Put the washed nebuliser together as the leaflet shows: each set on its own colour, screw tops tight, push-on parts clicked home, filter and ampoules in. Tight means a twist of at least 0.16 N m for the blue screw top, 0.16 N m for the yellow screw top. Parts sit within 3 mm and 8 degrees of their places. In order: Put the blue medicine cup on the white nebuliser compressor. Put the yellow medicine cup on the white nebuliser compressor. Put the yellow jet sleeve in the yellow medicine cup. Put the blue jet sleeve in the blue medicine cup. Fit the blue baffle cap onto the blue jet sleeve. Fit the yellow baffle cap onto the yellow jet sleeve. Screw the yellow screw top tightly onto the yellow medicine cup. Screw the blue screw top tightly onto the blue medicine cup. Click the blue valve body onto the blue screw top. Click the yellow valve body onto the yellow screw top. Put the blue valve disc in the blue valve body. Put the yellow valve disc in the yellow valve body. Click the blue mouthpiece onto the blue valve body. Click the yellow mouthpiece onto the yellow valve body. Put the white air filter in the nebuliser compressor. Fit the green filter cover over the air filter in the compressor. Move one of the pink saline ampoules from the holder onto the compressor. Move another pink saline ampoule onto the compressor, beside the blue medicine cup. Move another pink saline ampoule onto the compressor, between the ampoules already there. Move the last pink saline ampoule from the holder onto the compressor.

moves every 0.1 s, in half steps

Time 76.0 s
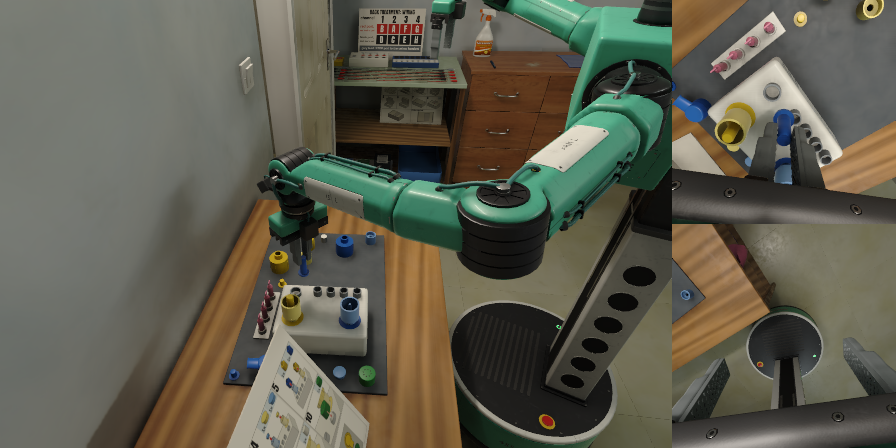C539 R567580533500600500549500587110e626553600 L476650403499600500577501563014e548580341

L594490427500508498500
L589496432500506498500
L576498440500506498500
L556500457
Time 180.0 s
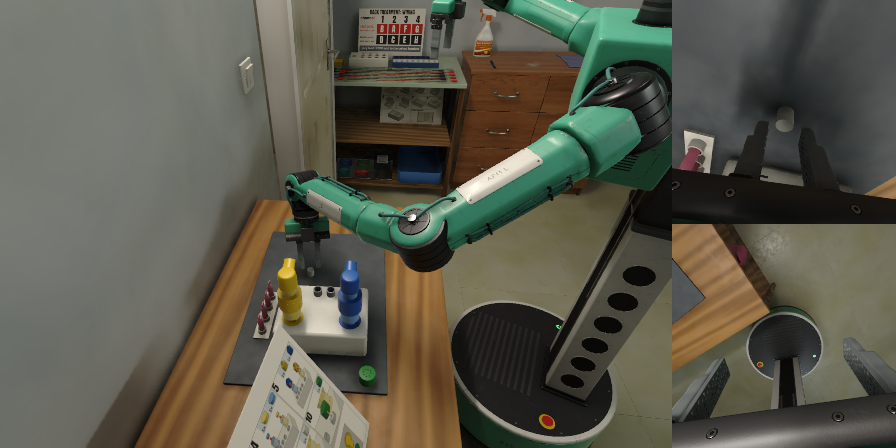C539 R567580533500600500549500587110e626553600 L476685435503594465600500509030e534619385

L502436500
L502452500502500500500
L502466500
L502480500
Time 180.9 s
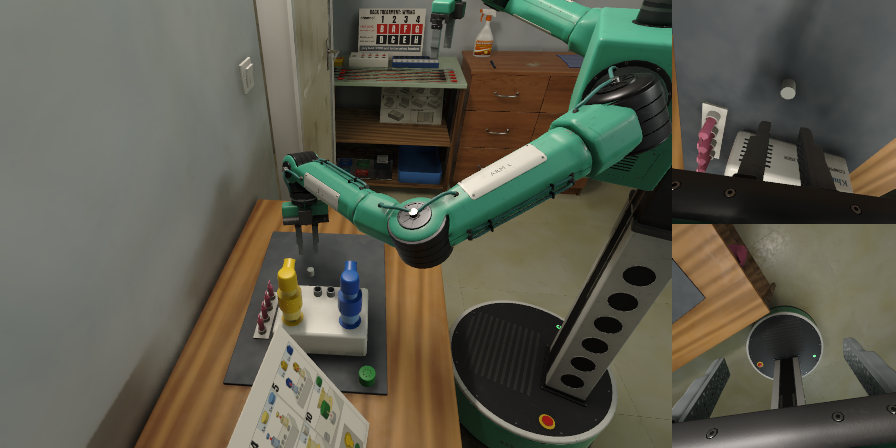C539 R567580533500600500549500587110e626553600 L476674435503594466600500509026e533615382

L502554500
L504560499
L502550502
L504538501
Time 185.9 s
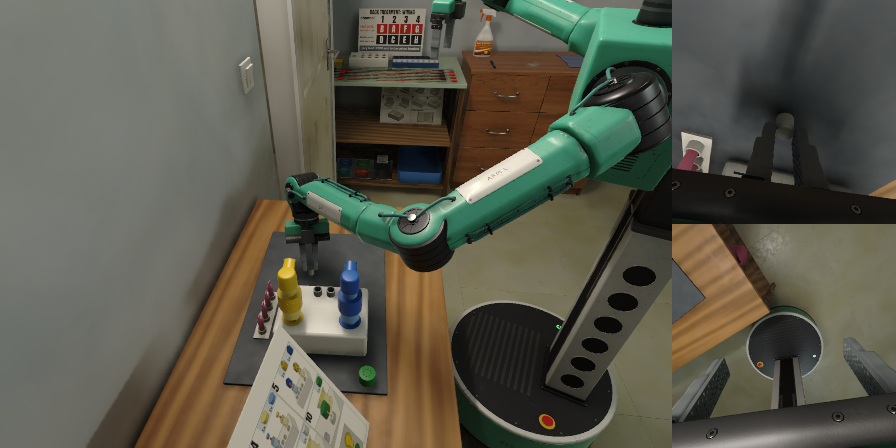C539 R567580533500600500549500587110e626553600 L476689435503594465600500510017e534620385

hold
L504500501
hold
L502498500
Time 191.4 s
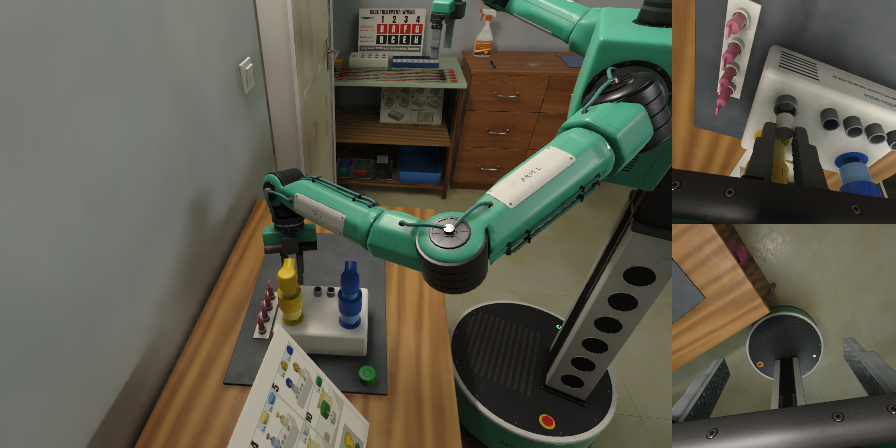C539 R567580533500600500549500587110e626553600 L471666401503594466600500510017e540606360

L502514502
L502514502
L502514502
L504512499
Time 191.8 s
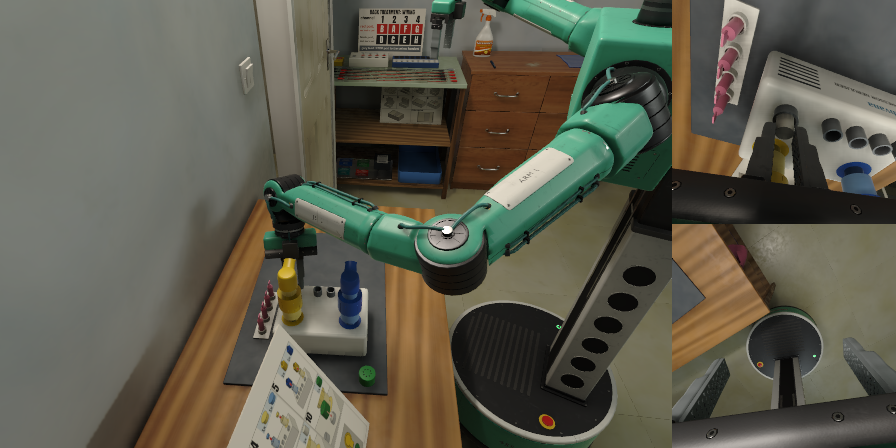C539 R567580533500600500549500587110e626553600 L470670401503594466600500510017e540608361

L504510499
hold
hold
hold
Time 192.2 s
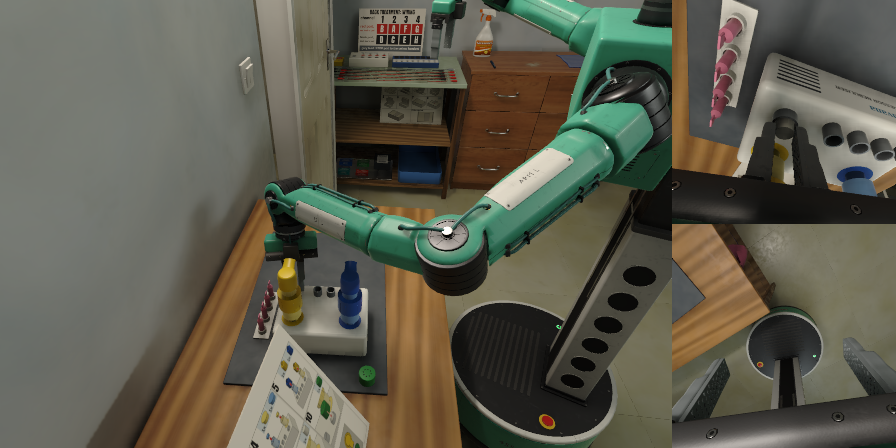C539 R567580533500600500549500587110e626553600 L471671401503594466600500510017e540608361

L502502502500500500515
L502502502500500500509
hold
hold
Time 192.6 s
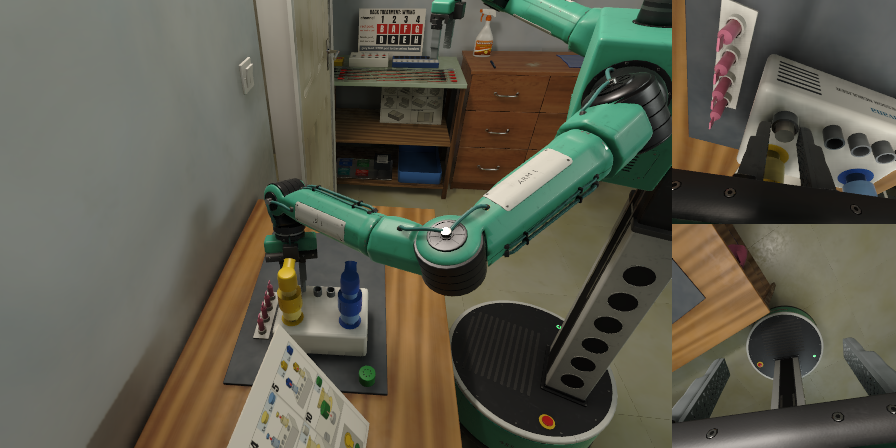C539 R566580533500600500549500587110e626553600 L470672401503594466600500510026e540608361

L504488499e496492501
L504452499e493478497
L502412502
L502392502
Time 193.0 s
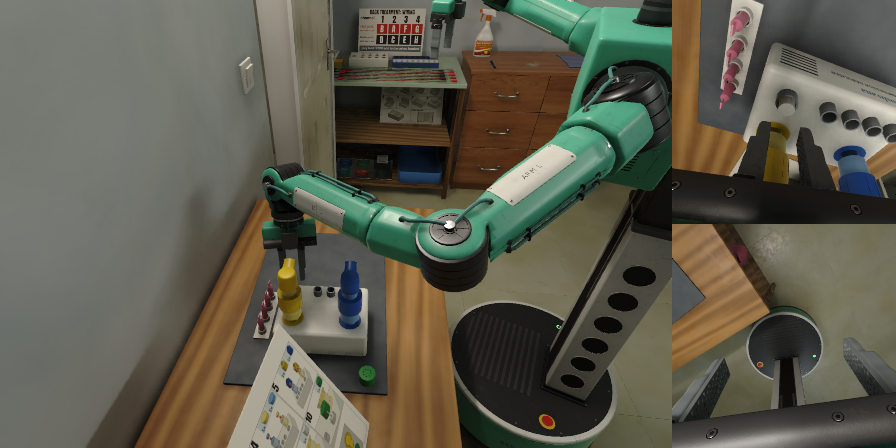C539 R567580533500600500549500587110e626553600 L471660401503594466600500510026e539604359

L504392499500498500500
L503386491502494502500
L502382475506488501500e497450482
L506398448512472502500e512444462
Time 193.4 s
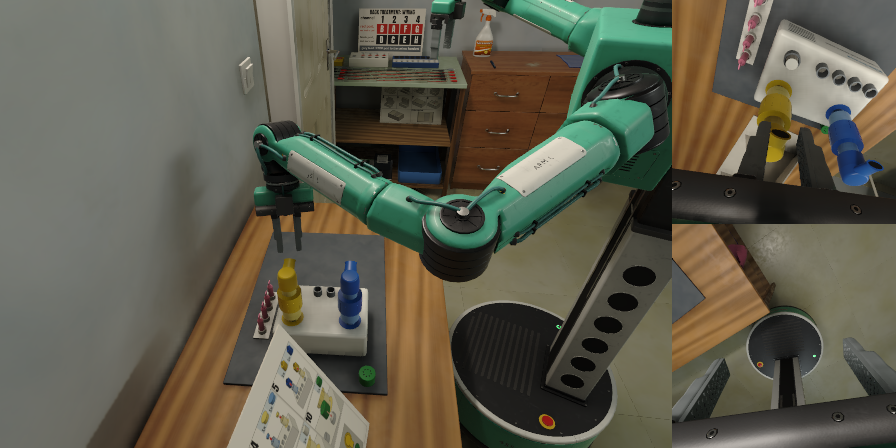C539 R567580533500600500549500587110e626553600 L471639399504595468599501514026e539596356

L512422423521456505505
L522462410526446508500
L530494406528440512504
L539522415529438516500
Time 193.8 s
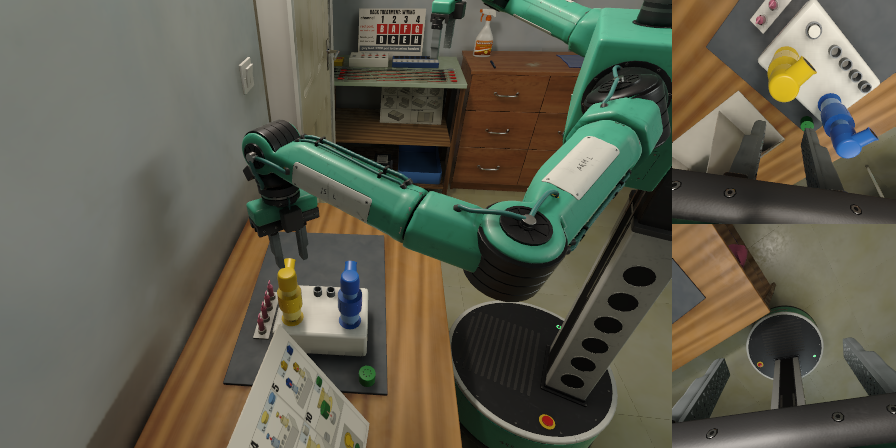C539 R567580533500600500549500587110e626553600 L475630379505599490584501555035e550587340

L549538426527436520507
L559552438522438523500
L569562447520440525500
L574574458518442526500
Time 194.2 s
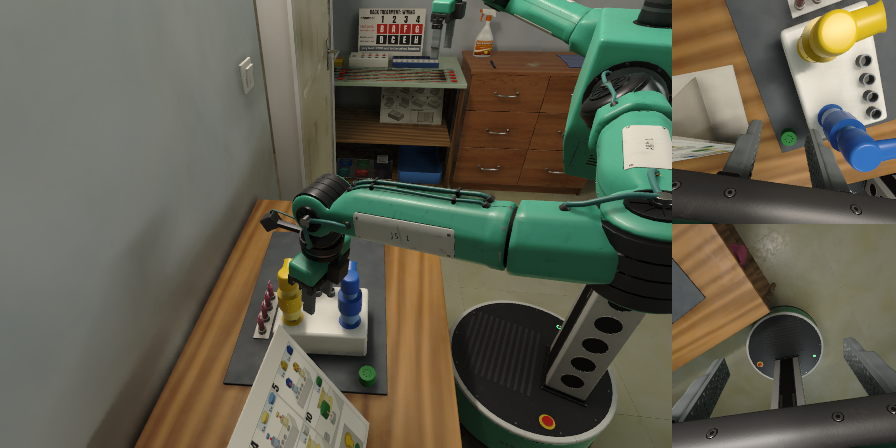C539 R567580533500600500549500587110e626553600 L488643366488599505551502586042e573571322

L578582468514446524500e576428470
L579590476510450523500
L576592482507458521500
L565588490507468517500
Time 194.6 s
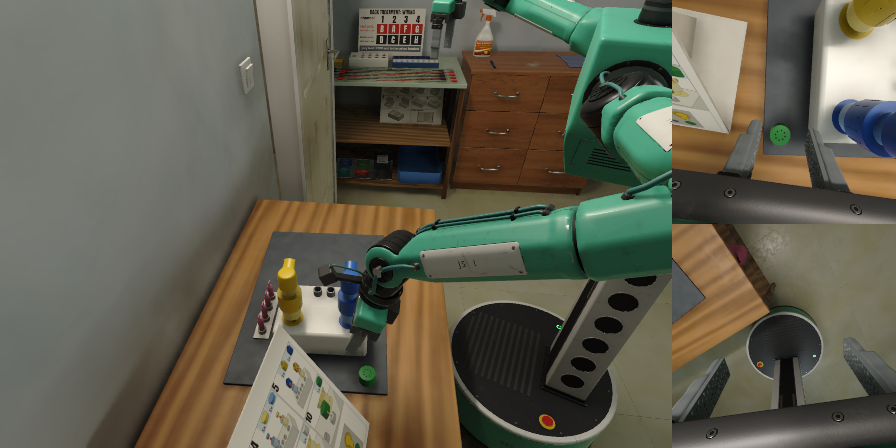C539 R567580533500600500549500587110e626553600 L504662361470595504518501598042e585558318

L548576497504476512500
L528552500501486506500
L514532502
L506514501
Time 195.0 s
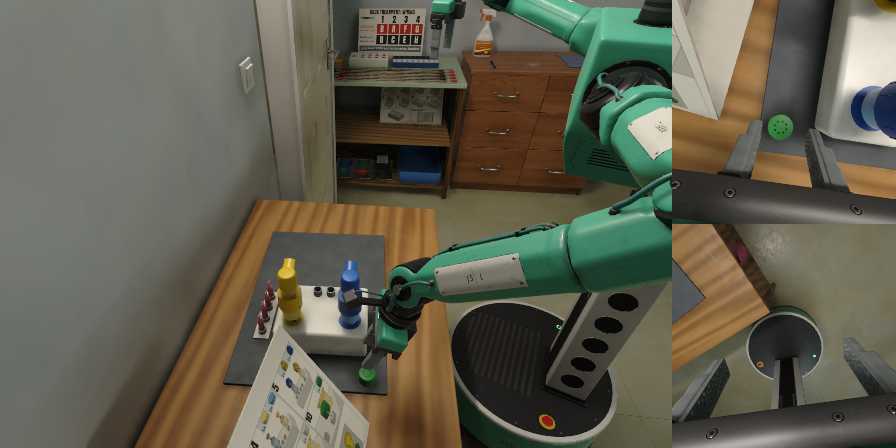C539 R566580533500600500549500587110e626553600 L509673360466594503509500600042e584559318

L504506499
L504502499
L502502502
hold
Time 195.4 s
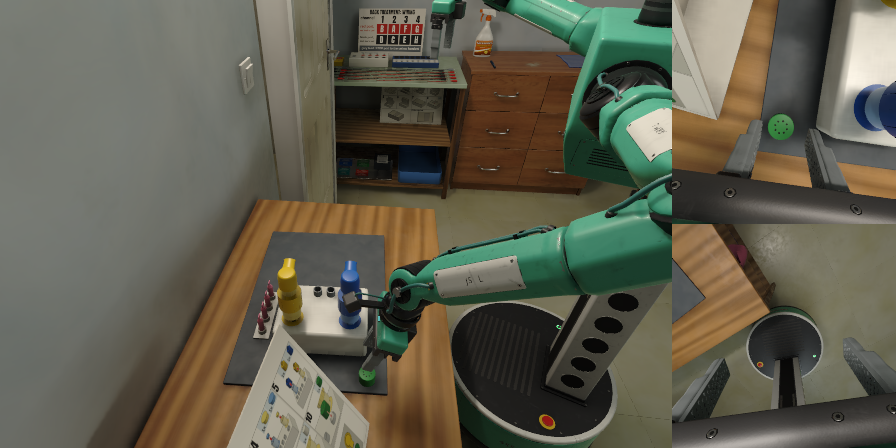C539 R567580533500600500549500587110e626553600 L509674360466594503509500600042e583560318

hold
hold
L502528500
L500558500502498502500
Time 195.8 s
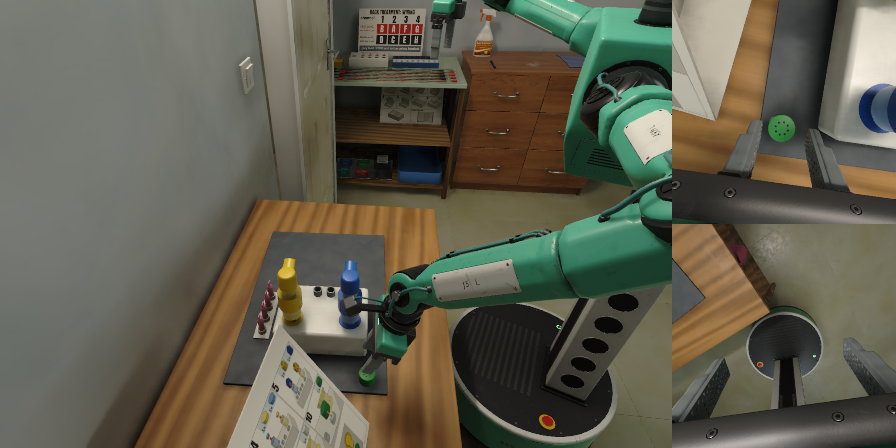C539 R567580533499600500549500587110e626553600 L509678360466594503509500600042e582561319

L498566502
L500554500500500500500
L504540499
L504528501
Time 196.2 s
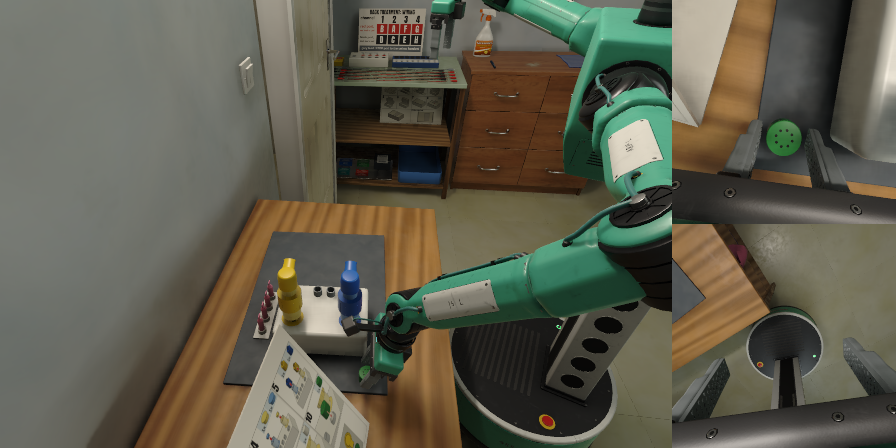C539 R566580533500600500549500587110e626553600 L508690360466594503509500600042e577568320

L504516501
L502508502500500500484
hold
hold
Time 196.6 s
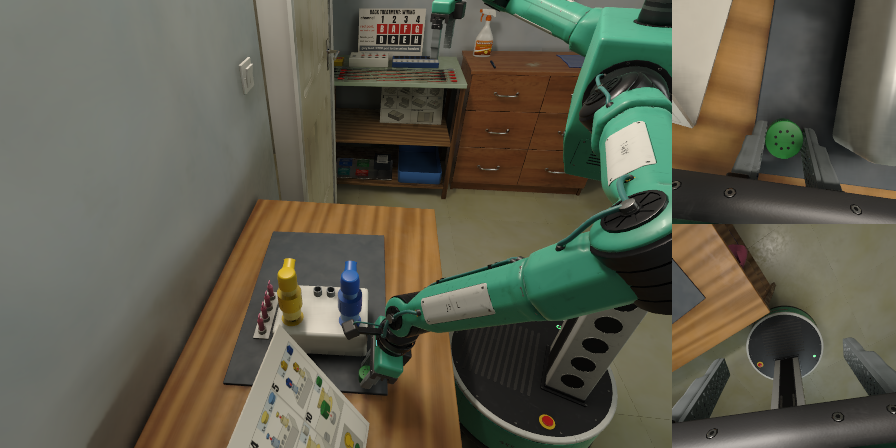C539 R567580533500600500549500587110e626553600 L508691360466594503509500600033e575570321

hold
L502492500
L502458500
L502420500
L504402501
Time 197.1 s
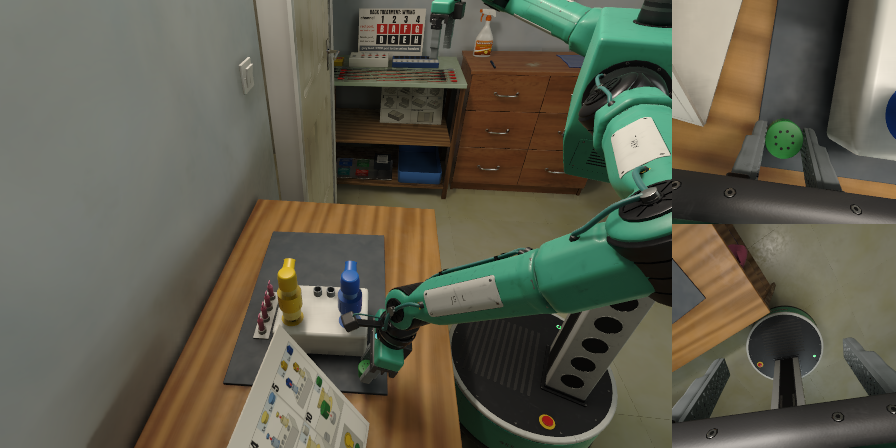C539 R566580533500600500549500587110e626553600 L508683360466594503509500600033e579565320

L503400504500498500500e545456487
L487394506500490500500
L471390511500478500500
L454392519500464500500
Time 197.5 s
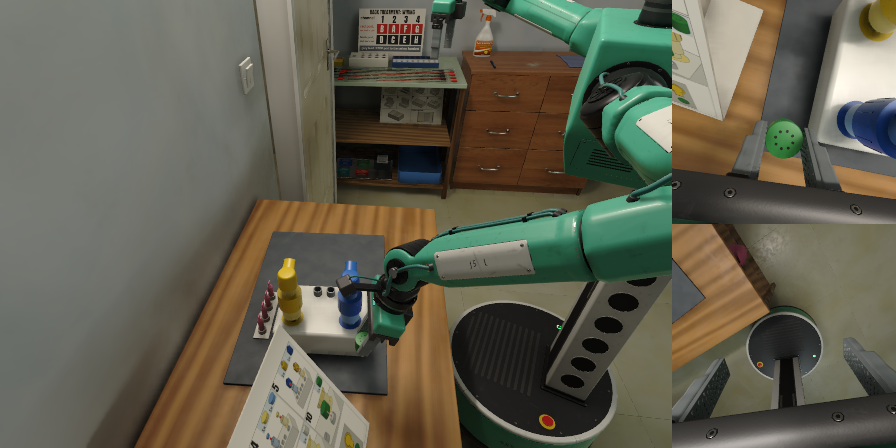C539 R567580533500600500549500587110e626553600 L505661361466594500501500600033e587557318

L443398527500452500500
L435404534500444500500
L434408543500438500500
L435418549500434500500
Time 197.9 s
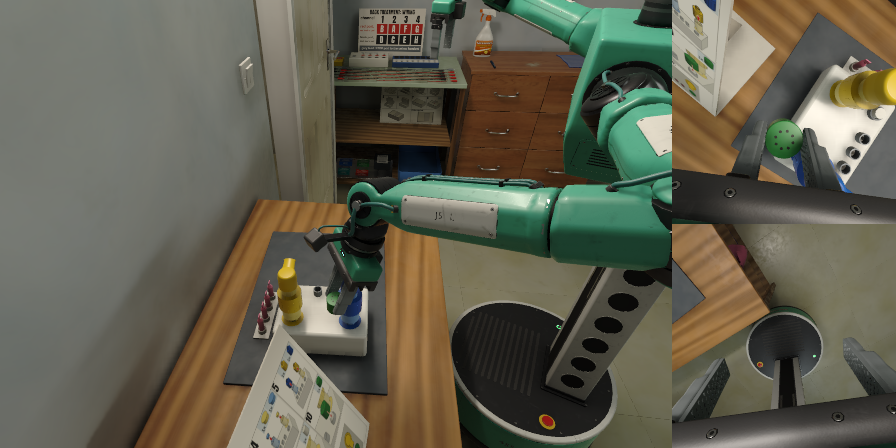C539 R567580533500600500549500587110e626553600 L492640368469594487462500593033e579565319

L438426554500432500500
L445438561498432500500
L450450568498432500500
L457468573498432500500e395572593
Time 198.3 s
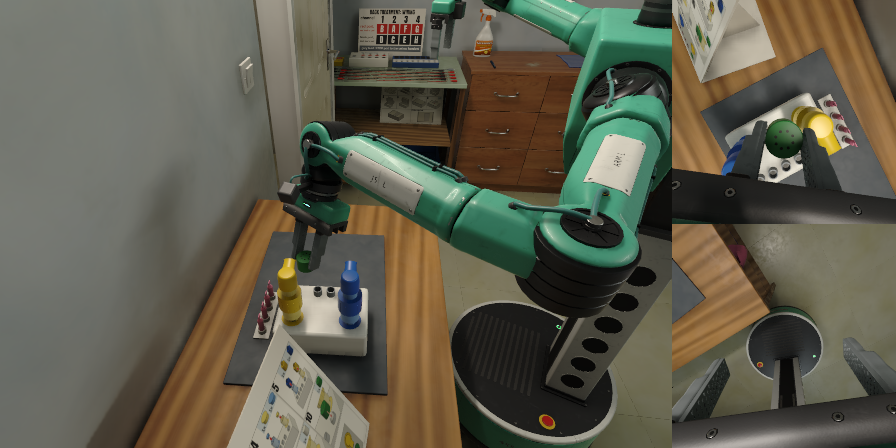C539 R566580533500600500549500587110e626553600 L479627380479594474422500563033e559584332

L463486577498434500500
L469512578498436502500
L477544572498442502500
L485576557498458500500
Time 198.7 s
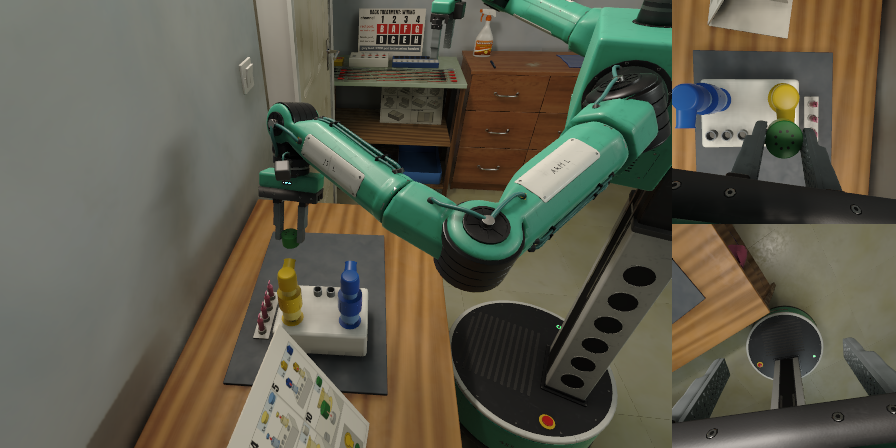C539 R567580534500600500549500587110e626553600 L472630396493594467402500520033e542595351

L492600538500474500500
L499606518500486502500
L503598506e504530510
L504584501
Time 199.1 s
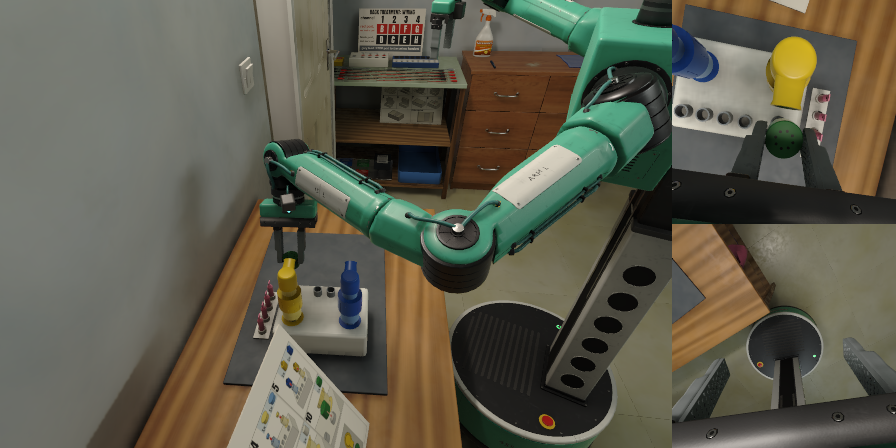C539 R567580533500600500549500587110e626553600 L470652401497594466400500507033e540603357

L504568501
L504548501
L502524502
L502508502
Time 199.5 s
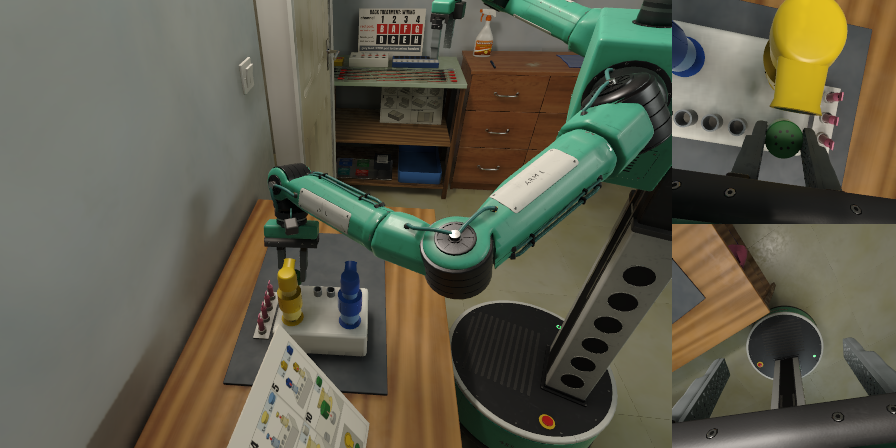C539 R567580533500600500549500587110e626553600 L470663401497594466400500507033e541607358

hold
L502498500
L502498500
hold
hold
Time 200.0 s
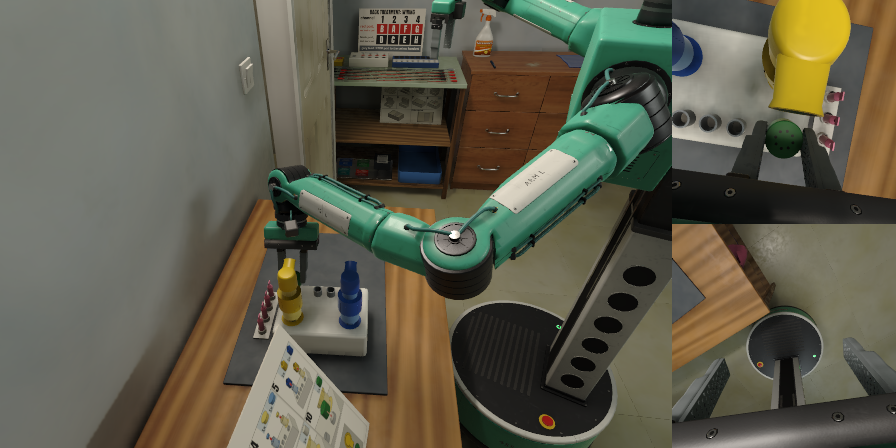C539 R567580533500600500549500587110e626553600 L470664401497594466400500508033e541607358

L504506501
L506516501
L506518501500500498500
L504516499
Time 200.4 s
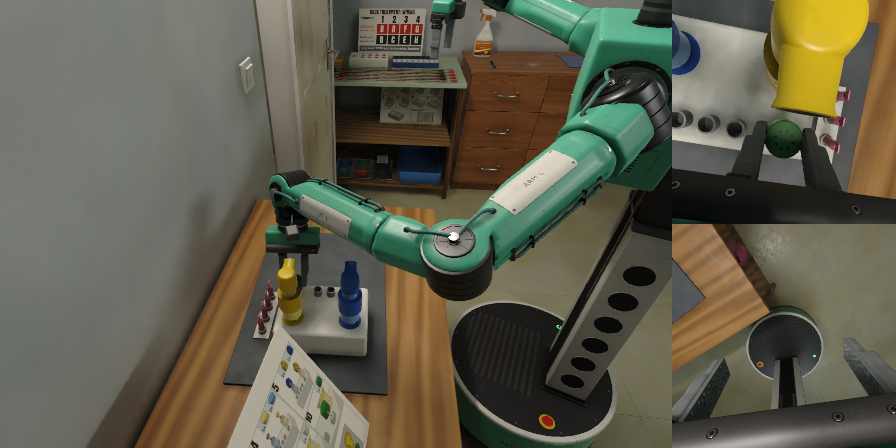C539 R567580533500600500549500587110e626553600 L470667401498594466400500508033e541608358

L502516500500500500500
L504518499
L504520501
L502522502
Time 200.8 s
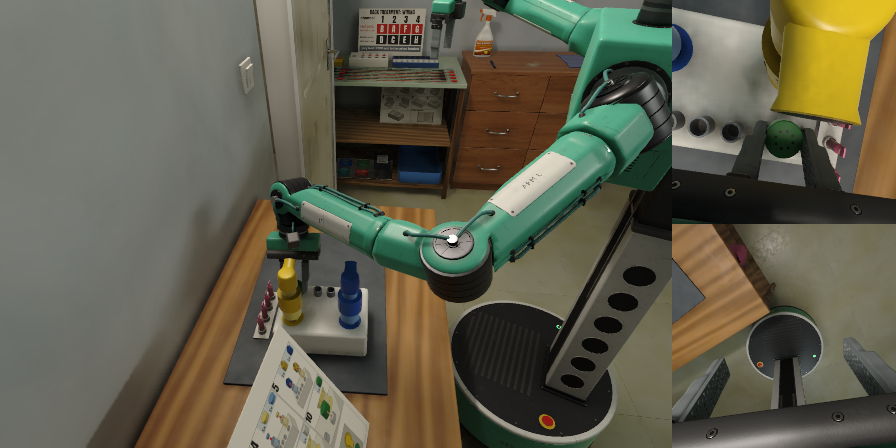C539 R567580533500600500549500587110e626553600 L470672401497594466400500508033e542610359

L502520500
L504514499
L504514499
L504512499
